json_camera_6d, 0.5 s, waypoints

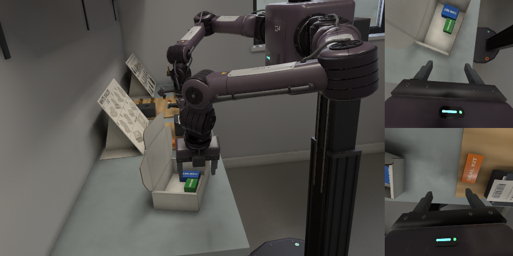R -28 -21 1318, 8 92 38, -21 -36 91, 83. L 13 121 879, 0 69 72, 100 -6 6, 80. Base. Camera 1476, -8 -92 -38
{"right": {"position": [-0.028, -0.021, 1.318], "rotation": [-0.974, 0.156, -0.166, -0.212, -0.355, 0.910], "gripper": 0.083}, "left": {"position": [0.013, 0.121, 0.879], "rotation": [-0.089, -0.716, 0.692, 0.996, -0.063, 0.063], "gripper": 0.080}, "base": [0.000, 0.000, 0.000]}

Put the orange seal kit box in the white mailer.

{"right": {"position": [-0.087, -0.045, 1.389], "rotation": [-0.996, 0.064, 0.057, 0.028, -0.387, 0.922], "gripper": 0.083}, "left": {"position": [0.013, 0.121, 0.879], "rotation": [-0.089, -0.716, 0.692, 0.996, -0.063, 0.063], "gripper": 0.080}, "base": [0.000, 0.000, 0.000]}
